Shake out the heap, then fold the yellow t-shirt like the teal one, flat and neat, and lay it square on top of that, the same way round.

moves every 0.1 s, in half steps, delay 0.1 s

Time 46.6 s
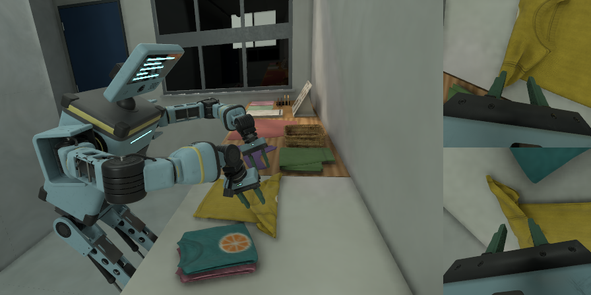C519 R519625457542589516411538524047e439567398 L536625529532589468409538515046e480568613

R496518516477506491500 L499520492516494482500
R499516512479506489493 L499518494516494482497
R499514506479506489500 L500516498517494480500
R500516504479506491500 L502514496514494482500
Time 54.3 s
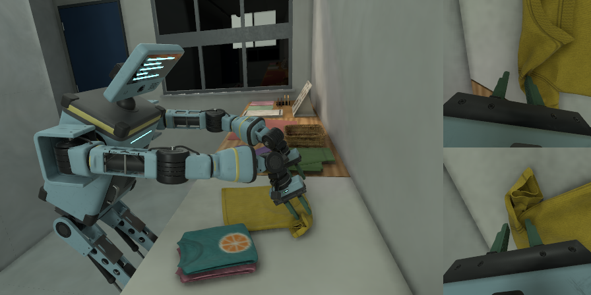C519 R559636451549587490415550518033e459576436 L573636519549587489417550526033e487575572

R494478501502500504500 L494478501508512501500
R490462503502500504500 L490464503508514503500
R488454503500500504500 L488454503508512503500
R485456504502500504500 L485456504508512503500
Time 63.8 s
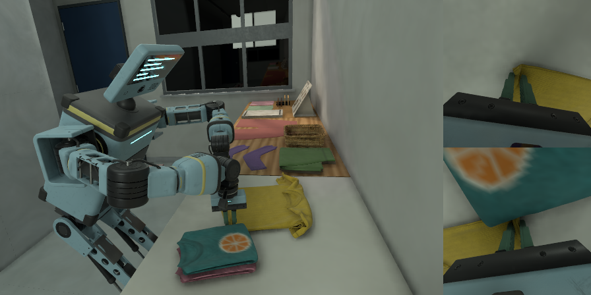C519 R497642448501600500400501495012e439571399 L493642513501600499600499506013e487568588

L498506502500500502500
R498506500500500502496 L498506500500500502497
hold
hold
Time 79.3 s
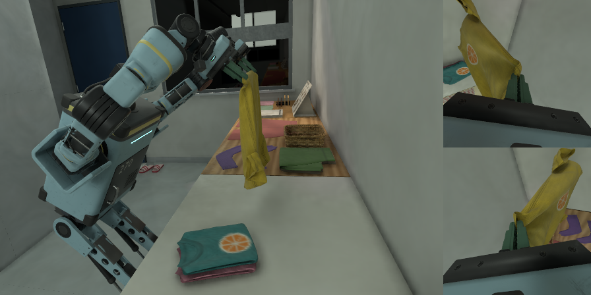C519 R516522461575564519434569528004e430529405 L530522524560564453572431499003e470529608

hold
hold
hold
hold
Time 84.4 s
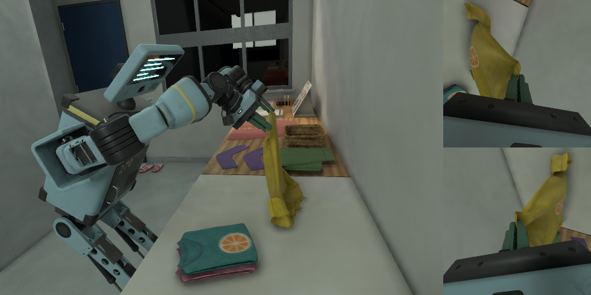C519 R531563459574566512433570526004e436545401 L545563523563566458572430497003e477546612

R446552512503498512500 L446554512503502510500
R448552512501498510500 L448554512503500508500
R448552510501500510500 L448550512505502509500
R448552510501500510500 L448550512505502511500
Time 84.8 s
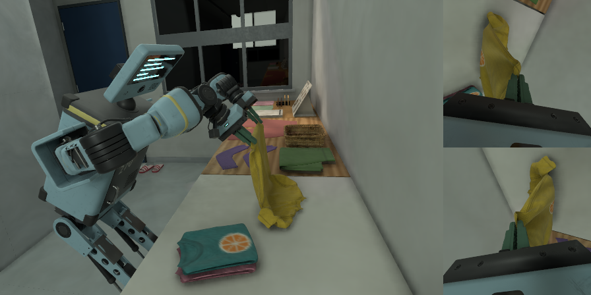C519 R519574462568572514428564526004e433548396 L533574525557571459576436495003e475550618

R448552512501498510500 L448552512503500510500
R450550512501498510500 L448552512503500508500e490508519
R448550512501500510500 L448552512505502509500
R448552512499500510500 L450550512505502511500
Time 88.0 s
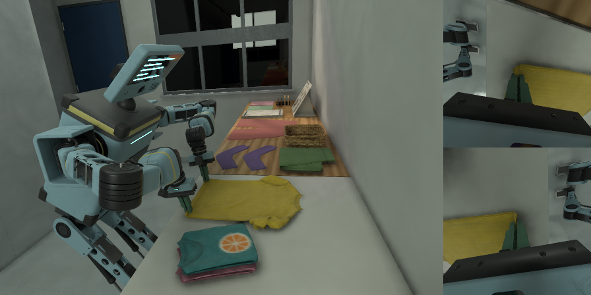C519 R459639475518598509404515522004e436571396 L472639538512598484597485481003e475571622

R496502500499500506514 L496502502505500507512
R498500500500500504500
R498500500502498504515 L500500500500500502510
L500500500500500504500
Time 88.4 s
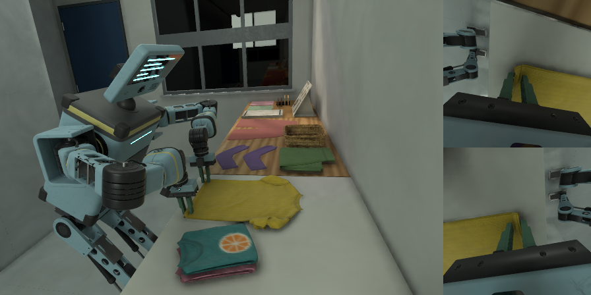C519 R458640475511599508403509522018e437571397 L471640539506599489597491479017e477571620

R498500500500500502500 L498498500
R496490502499500506500 L496488500502500504500
R494478501501500508504 L494478501503500508504
R494470501501500510500 L492470501505500509500
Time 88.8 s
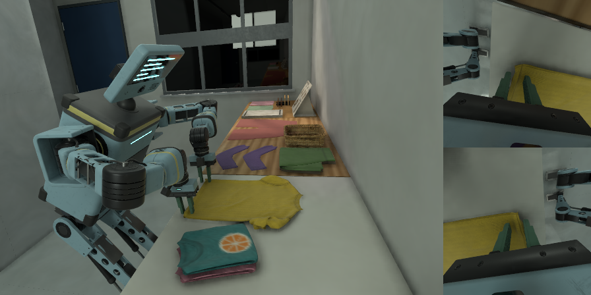C519 R457639475508599508402506521026e437570397 L471639539504599489598494479027e476570620

R496464502499498508500 L494466501505504507500
R502466500498488502500 L502466500504514502500e501476494
R509472495496476498500 L512472501502524496500e500478498
R519476490497470496500 L522476499501528494500e500482502
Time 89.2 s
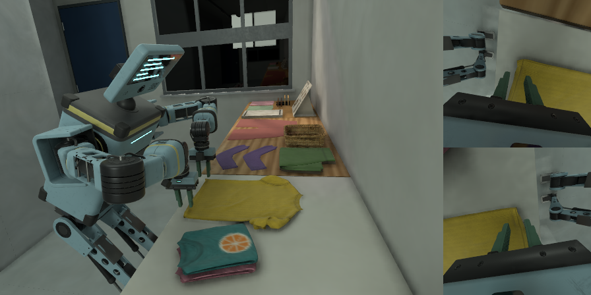C519 R457632475503600508401501517030e437566397 L470632539499600492597499475031e477566619

R526476485497470496504e496482498 L529476497501530494503e498484502
R536472482495470493500 L539472497501530492500
R541476481495470493500 L545476497501530492500
R547480480497470494500 L551478496501530492500
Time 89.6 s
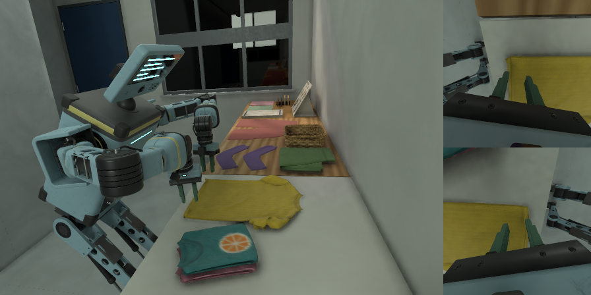C519 R462626472505600506400506494034e437562396 L477626539502600493589495454034e477562619

R551480478497470494500 L555480495501530492500
R549482476497470496500 L553484494501530494500
R549484476497470494503 L555486497501530494504
R549490476495470493500 L553490496501530492500
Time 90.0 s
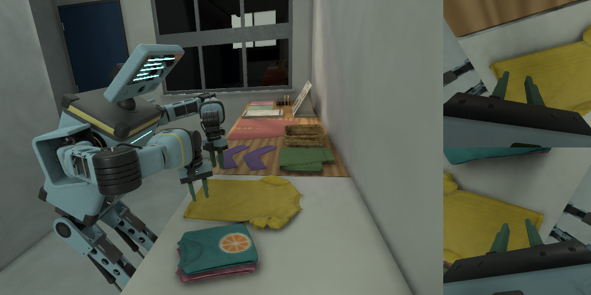C519 R474621467509599505406510468034e435561395 L490621538506600492573490432034e477561618

R547494478495470493500e502494502 L551494496501530492500e505490493
R545498479495470495500e503494504 L549498496503530492500e505492489
R543498479493470495500 L547498498505530491500
R543500481491468495500 L547500498507532491500
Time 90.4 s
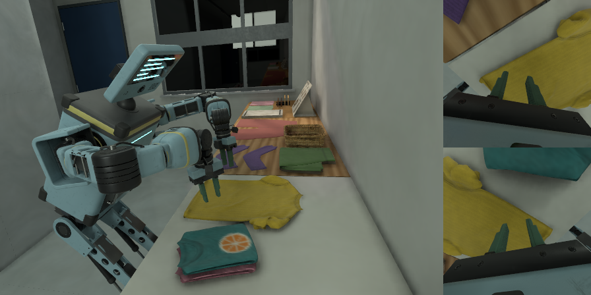C519 R484620463512599504415512450037e436560396 L499620537509599492557488419038e478560616

R545500481491468495500 L549500498507532493500
R545504479490470497500 L549502498507530493500
R545504479490470497504 L549502498507530491500
R545502479491468495500 L549504498507532491500
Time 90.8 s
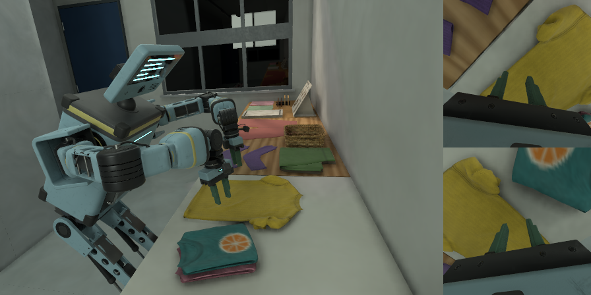C519 R493621458514599500429511430037e438560398 L510620537513599494536490407038e480560613

R545502479491468495497 L551504498505532493500
R547506480491468495500 L551506498505532493500
R549508480491468495500 L553506498507532491505
R549510480491468495500 L553508498507530491500
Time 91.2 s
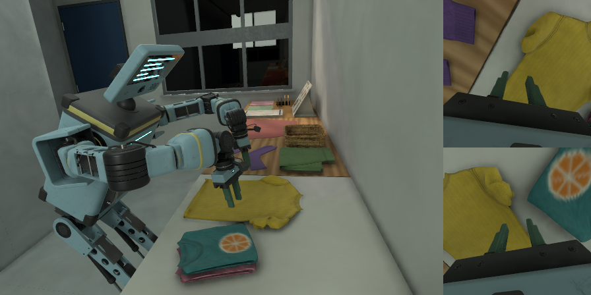C519 R505622453518598497452507413039e441562401 L523622536518598495508494401038e482561608

R549510478491468495500e512500514 L553510496507530493500e507500479
R549512478491470495500 L553514496507532493500
R547512482491472495500 L551514496505530493505
R528512487494482497500 L530512500503518494496
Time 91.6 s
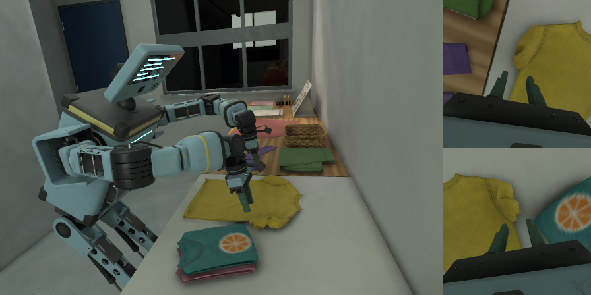C519 R514624449522597496471502404039e443562403 L533624536522597496487499401043e483562604

hold
L500498500
hold
hold
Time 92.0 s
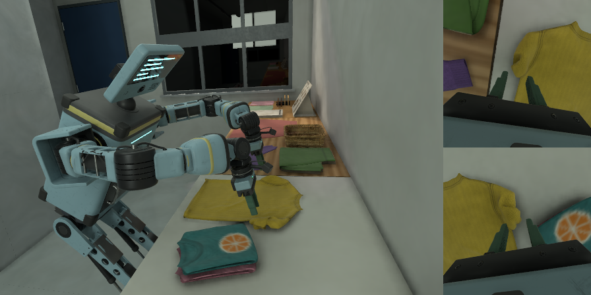C519 R518625448524597495479500402039e444563404 L537625536524597495479500402039e483563603

hold
R496506502497500492500 L496508503499500492500
R490512503496500483497 L493516509496500483503
R486514502496500481507 L490518513496500481500
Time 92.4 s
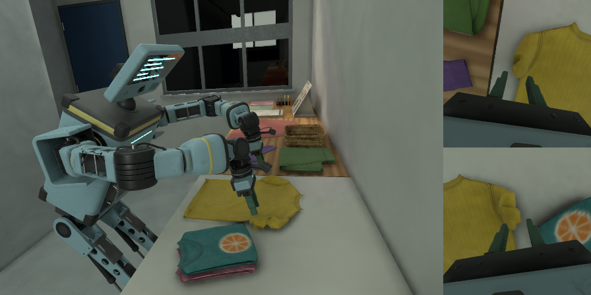C519 R518626448526596494479500402039e443563404 L537626536526596495479500402039e483563604

R486514502496500481500 L491518511496500481495
R488514503496500481500 L491520511496500481500
R488514503496500481497 L491520511496500481493
R488514503494500481500 L491518511494500479500
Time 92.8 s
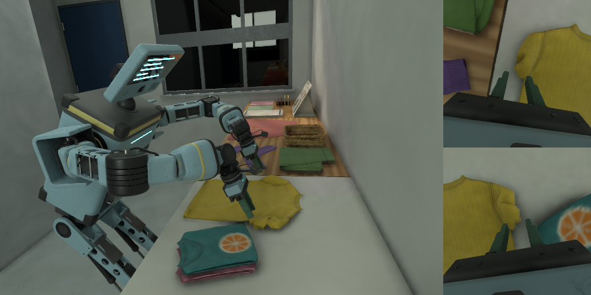C519 R515629448540591491479500402036e439565399 L535630538540591492479501402036e481565611

R488512503494500481500 L491516511494502479500
R488512503496500479500 L491518511496500481500
R488512503496500481500 L493516511496500483500
R492508501497500490500 L495508507497500490500
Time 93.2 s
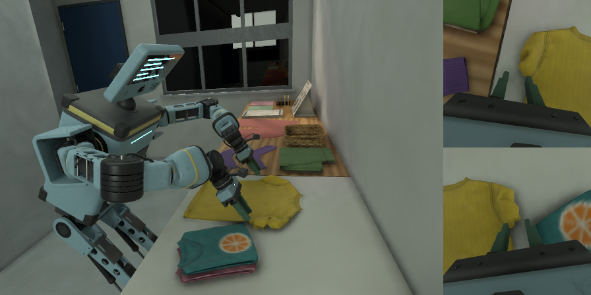C519 R512631449553584488479500402033e437567396 L532634541553584489479500402034e478569617

R498502500498500496503 L498504502498500496503
R500500500500500500500
R500500500500500500495 L500500500500500500496
R500500500500500500500
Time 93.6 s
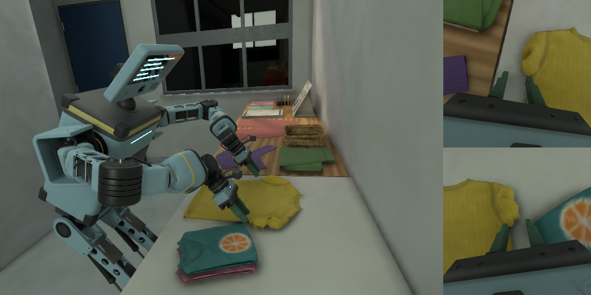C519 R511632449557581487479500402036e436568395 L532635542558581487479500402037e477570619

hold
hold
R511498495503500510500 L512496497503500510500
R521494492505500523500 L525490493505500523500
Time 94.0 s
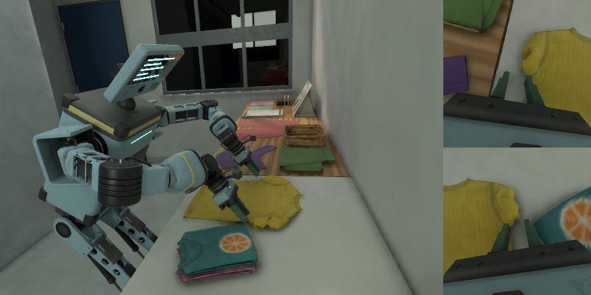C519 R511633449557581487479499402031e436568395 L532635542558581487479500402033e477570619

R525492495507500527503 L529490489507500527500
R521496496507500527500 L525492491507500527496
R517498496505500525495 L519494492505500525500e517486460
R512498497505500525500 L515498494505500525497e515488462
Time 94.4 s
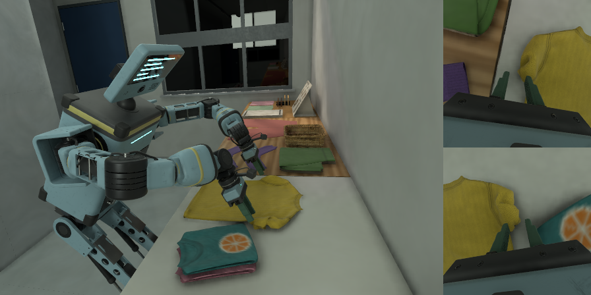C519 R515632448542591491479500402034e440566399 L537633540542590492479501402031e481567612

R508500499507500525500 L511500495505500525500
R504504500507500523500 L507500495505500525500
R502508502504500515500 L504504497
R502512500 L504510497502500504500
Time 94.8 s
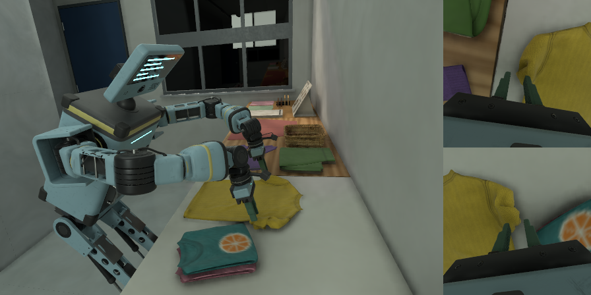C519 R517632447524597495479501402029e444566404 L540633539524597495479500402028e484566604

R502520500 L502518496
R504526500 L502522496
R504528500e505504507 L502526498
R502526500e503504504 L502524498
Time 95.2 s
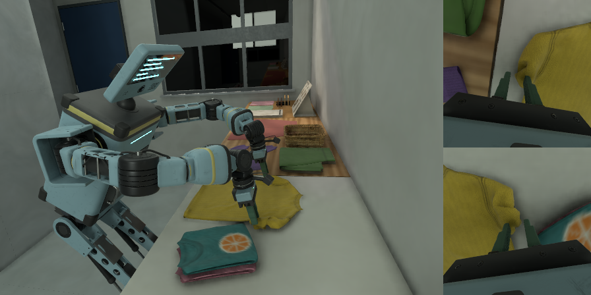C519 R518636448522597496479501402029e445568405 L541636538522598496479500402028e484568601

R500522500 L502518498
R500516500 L500514498
R500508500
R500502502
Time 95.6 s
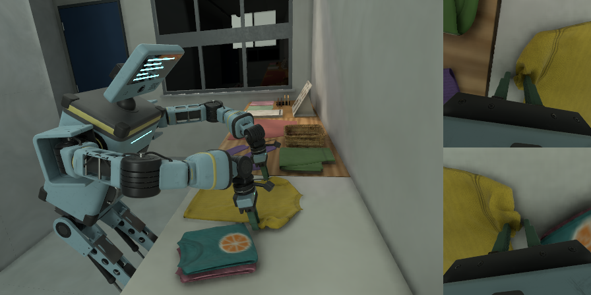C519 R518640448522597496479501402029e445569406 L541641538522597496479500402028e485570600

hold
R500500500500500500493 L500502502500500500493
hold
hold
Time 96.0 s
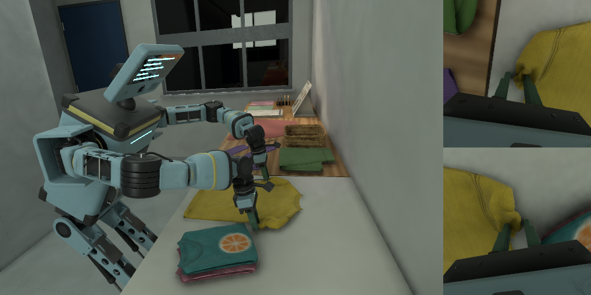C519 R518641448522597496479501402025e445570406 L541641538522597495479500402028e485570601

hold
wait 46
R500500500500500500492 L502502500500500500493
hold
hold
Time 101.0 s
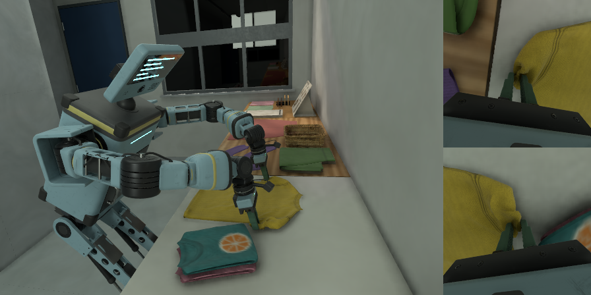C519 R518641448522597496479501402014e445570406 L541641538522597495479500402014e485570601

L500500500
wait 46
R502502500500500500495 L500502500500500500494
hold
R500500500500500502497
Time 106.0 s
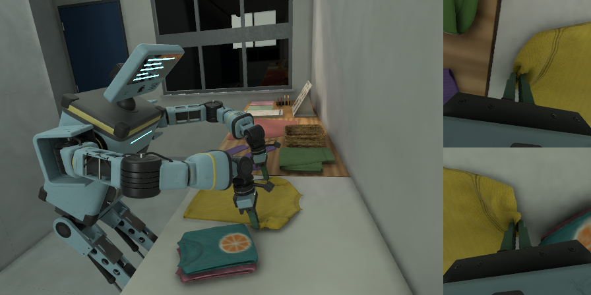C519 R518641448522597496479501402008e445570406 L541641538522597495479500402007e485570601

hold
R500500500500500500506
hold
hold
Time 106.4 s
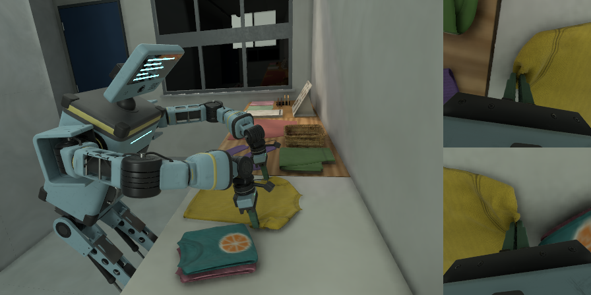C519 R518641448522598496479501402008e445570406 L541641538522597495479500402007e485570601

R500502500500500500497
hold
R500500500500500500506
hold
hold
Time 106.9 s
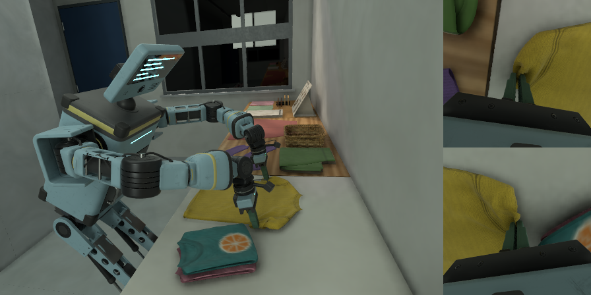C519 R518641448522598496479501402003e445570406 L541641538522597495479500402007e484570601

hold
hold
R502500500500500500497
hold
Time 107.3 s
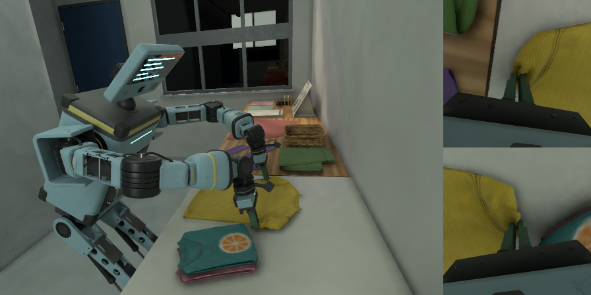C519 R518641448522598496479501402008e445570406 L541641538522597495479500402007e484570601

hold
R500502500498500500506
hold
R500500500500500500500
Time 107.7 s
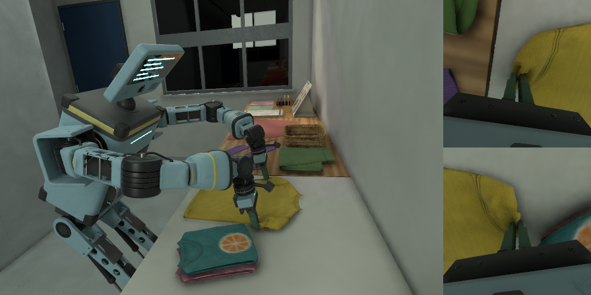C519 R518641448522597495479500402008e446570406 L541641538522597495479500402007e484570601

hold
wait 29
R500500500500500500495 L500502500500500500495
hold
hold
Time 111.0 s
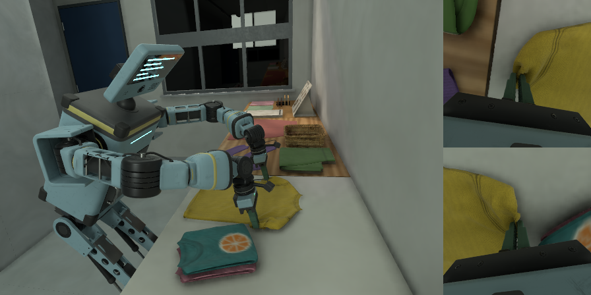C519 R518641448522597495479500402003e445570406 L541641538522597495479500402003e484570601

hold
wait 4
R500490496498500496500 L502490504500500496500
R499480494499500492500 L503480506499500494500
R497476494499500492500 L501474506497500492500
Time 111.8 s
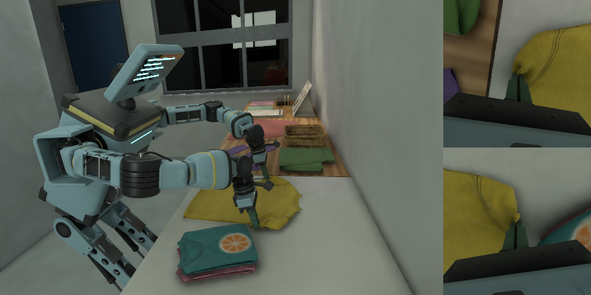C519 R518639447524597495479500402003e445569406 L541639538524597495479500402003e484569601

R498476496497500492500 L502474504497500490500
R502474498497500492500 L502474502499500490500
R502476498497500492500 L502476500499500492500
R500478498499500490500 L500478500497500492500
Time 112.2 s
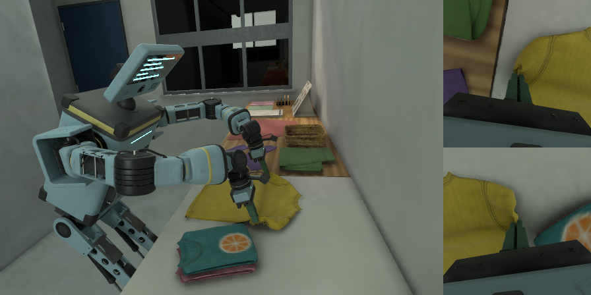C519 R518634446530595493479500402003e443566403 L541634539531595494479501402003e483567605

R500478500499500490500 L500476498497500492500
R502476502497500492500 L500476498497500492500
R502476504497500492500 L500476498499500492500
R501478506497500492500 L500478496499500492500
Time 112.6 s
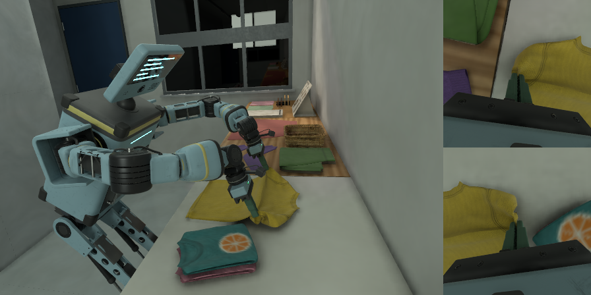C519 R518629447537593492479500402003e441564401 L541629539537593492479500402003e482565608

R502480504499500492500 L499480494499500492500
R502488502 L498488496499500494500
hold
hold
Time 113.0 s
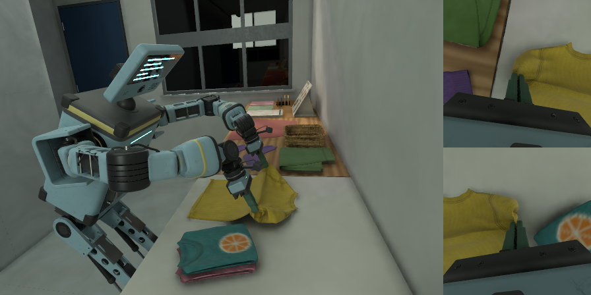C519 R519625447541591491479500402003e440562400 L541625538541591491479500402003e482563609

hold
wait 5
R500500500500498498500 L500500500510498497500
R500500500502498498500 L500500500523494493500
R498500498504500498500 L500500500528492489500
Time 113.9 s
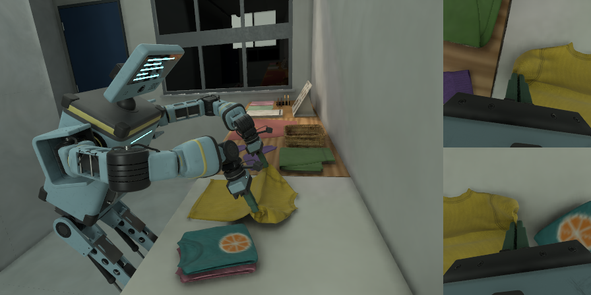C519 R519625448541591492479501402003e440563400 L541625538542591494479503402003e482563608

R500498500504500498500 L500500500529494489500e512480453
R500498500504498498500 L500500500529494491500
R500498500504498498500 L500498500527492491500
R500500500504498498500 L500500500527492491500
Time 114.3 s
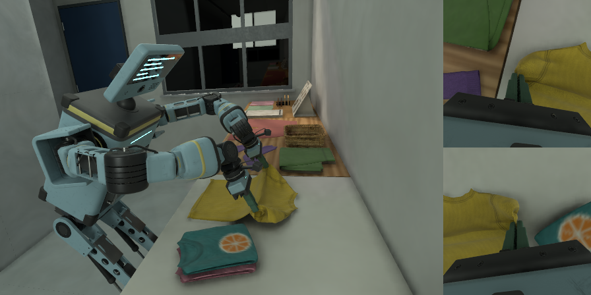C519 R518625448542590495480504402003e439563399 L541625538548586518486528405003e485559595

R500500500504500498500 L500498500527494491500
R500500500504500498500 L498498500527494491500
R500498500504498498500 L498498500529494491500
R500498500504498500500 L498496500529494491500
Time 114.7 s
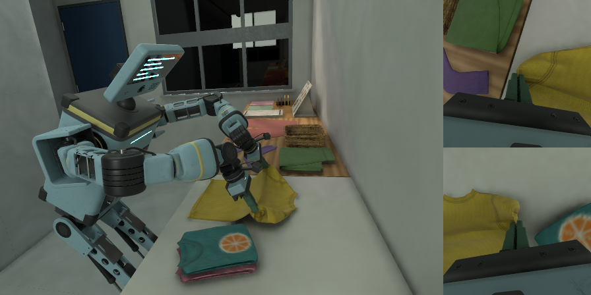C519 R519625448543590498481507402003e438564398 L541625538552578535492545411003e486558587

R500498500504500500500 L498496500527492491500
R500500500504500498500 L498498500527492491500
R500500498504498498500 L498498498527494491500
R500500498504498498500 L498496498527494491500
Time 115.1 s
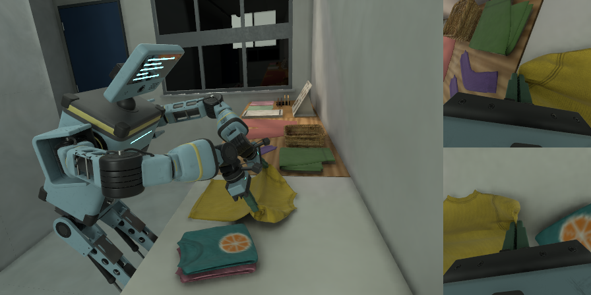C519 R519625448544590501481510402003e437564397 L541624538554565553500563423003e487559575

R500498500504498498500 L498496500525494491500
L498498500517496494500
R498500500502500500500
L502500500500500500500
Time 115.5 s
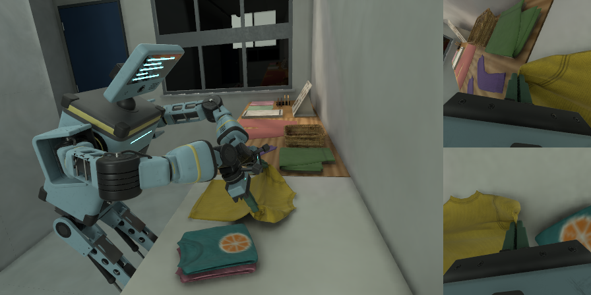C519 R519625448545589504483513402003e436565396 L540624538556551565507576435003e486561566

R500500500
L500500500
hold
L498502498
L496518483
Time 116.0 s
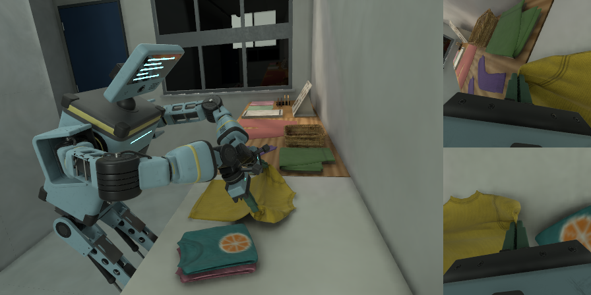C519 R518625448544590505483514402003e436565396 L541624538556551565507576435003e486561566

L492534465
L489534456500502500500
L485524456
L485516460498500500500
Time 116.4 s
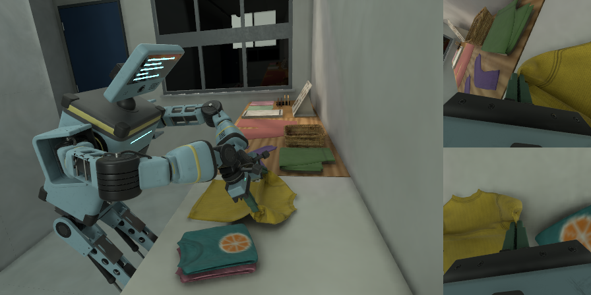C519 R518625447544590504483513402003e436565396 L539629531556551565507576435003e485565560

L486514462
L488516470495500505500
L489518476491500511500
L494518483488500513500
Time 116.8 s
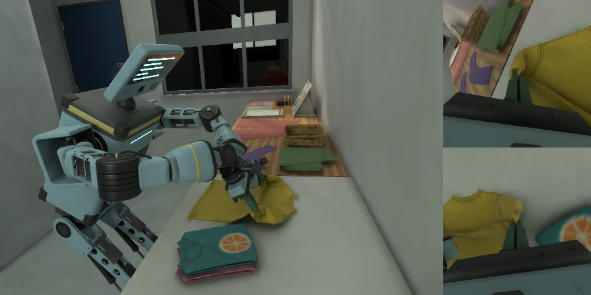C519 R518625447544590504483513402003e436565396 L536633523555553564506574434003e484569553

L495516487489500511500
L497510494
L498504500498500502500
hold
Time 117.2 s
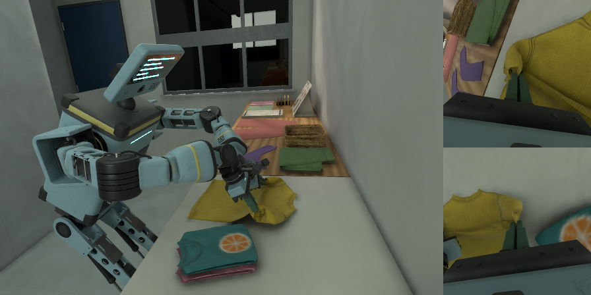C519 R518625448544590504483513402003e436565396 L535636520551562560501570428003e484570553

hold
hold
L502498500500500500514
L502498500500500500524
L502498502502498500500
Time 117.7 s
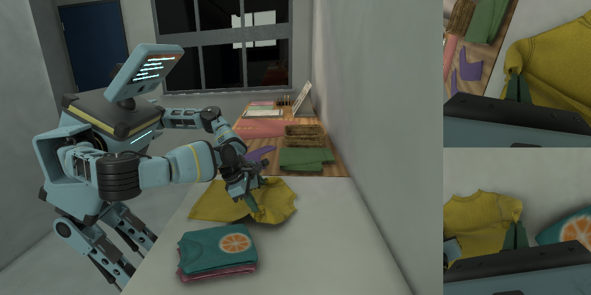C519 R518625448544590504483513402003e436565396 L535636521551562560500569428005e484570554

R500498500 L500496502500500500508
L498492502492502503500
R500498500500502500500 L500484502481504506500
R500498500496502502500 L500476502477504505500
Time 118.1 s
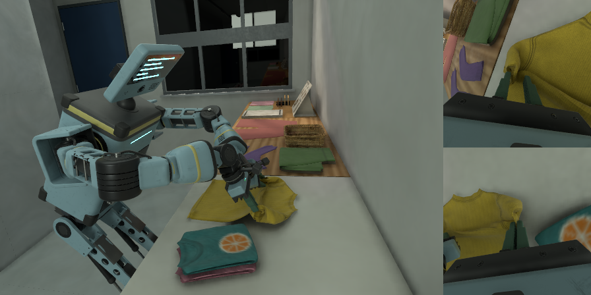C519 R518624447544590505483514402003e436565396 L535635521550564559500568426027e484569555

R500498500494502503500 L498470504477504505500
R502498502492502503500 L497468506479506508505
R500498502492502503500 L497468508477506507503
R500498502492502503500 L497474510477504505500
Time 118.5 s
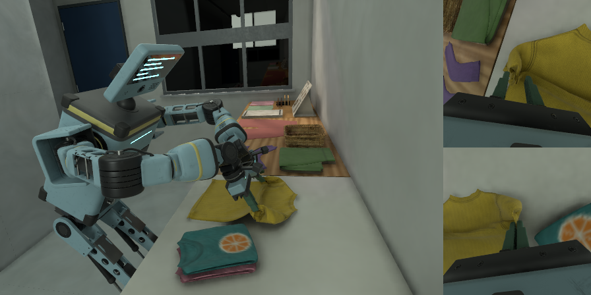C519 R519624448543590500481509402003e438564397 L534629522549575545494554416032e486563567

R502498504492502503500 L497480512477504505500
R501498506492502503500 L496490514477506507500
R501498506490502503500 L496496520475506507500
R503500512487502505500 L495500526473506505500
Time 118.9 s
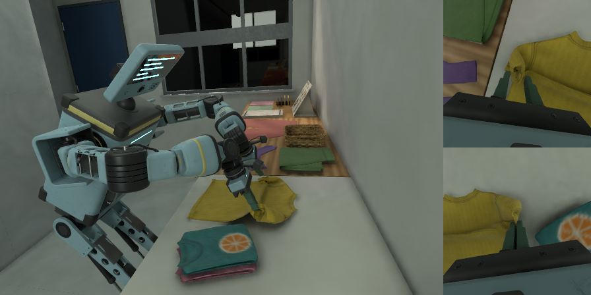C519 R519624448540591493479501402003e441562401 L534624525546585526487536407030e487559584

R504504521485504504500 L494500532473506505500
R506506531483504504500 L494500535473506507500
R508506537481504506500 L493498537473506507500
R507508541481504506500 L493498539473506505500
